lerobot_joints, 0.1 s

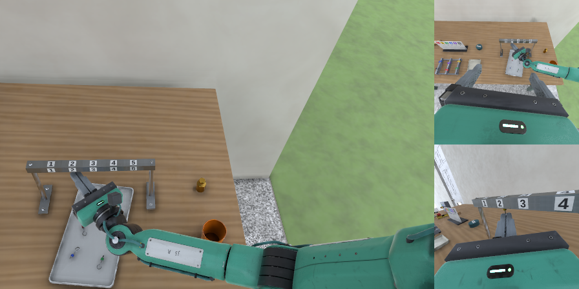R joints 21 5 -21 57 -110 -36 -56, 775 -240 123, 96 -26 10, -26 -96 0, 1. L joints 46 34 -34 125 -121 80 1, 566 88 459, 49 -60 -63, -83 -54 -14, 110. Torso joints 837. Camera 327 64 902, 21 -61 -77, -85 -50 16
{"right_j1.pos": 21.2, "right_j2.pos": 4.6, "right_j3.pos": -20.7, "right_j4.pos": 56.9, "right_j5.pos": -109.6, "right_j6.pos": -36.0, "right_j7.pos": -56.3, "right_grip.pos": 1, "left_j1.pos": 46.4, "left_j2.pos": 34.3, "left_j3.pos": -33.9, "left_j4.pos": 124.6, "left_j5.pos": -120.8, "left_j6.pos": 80.1, "left_j7.pos": 1.5, "left_grip.pos": 100, "t1.pos": 836.8}

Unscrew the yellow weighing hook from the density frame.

{"right_j1.pos": 28.4, "right_j2.pos": -6.1, "right_j3.pos": -13.4, "right_j4.pos": 42.5, "right_j5.pos": -109.0, "right_j6.pos": -55.5, "right_j7.pos": -63.6, "right_grip.pos": 0, "left_j1.pos": 46.5, "left_j2.pos": 34.2, "left_j3.pos": -34.1, "left_j4.pos": 124.5, "left_j5.pos": -120.9, "left_j6.pos": 80.2, "left_j7.pos": 1.5, "left_grip.pos": 100, "t1.pos": 836.8}
